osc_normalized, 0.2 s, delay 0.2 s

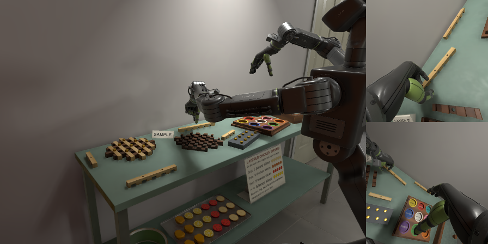R 463 -104 328, 1 0 -100, 100 0 1, 96, tips 15 -12 123, 21 106 124, 4 106 125, -13 107 122, -28 104 102. L 663 159 73, 0 0 -100, -89 46 1, 16, tips 15 -25 124, 15 -69 125, 6 -43 74, -10 -40 66, -21 -39 59. Base. Camera -297 968 484, 76 -57 -32, -60 -80 0

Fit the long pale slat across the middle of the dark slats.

[0.000, 0.000, 0.000, 0.000, 0.000, 0.000, -1.00, 0.000, 0.000, 0.000, 0.000, 0.000, 0.000, 0.000, 0.000, 0.000, 0.000, 0.000, 0.000, 0.000, 0.000, 0.000, 0.092, -0.050, -0.007, 0.011, 0.001, 0.173, 0.67, 0.000, 0.000, 0.000, 0.000, 0.000, 0.000, 0.000, 0.000, 0.000, 0.000, 0.000, 0.000, 0.000, 0.000, 0.000, 0.000, 0.000, 0.000]
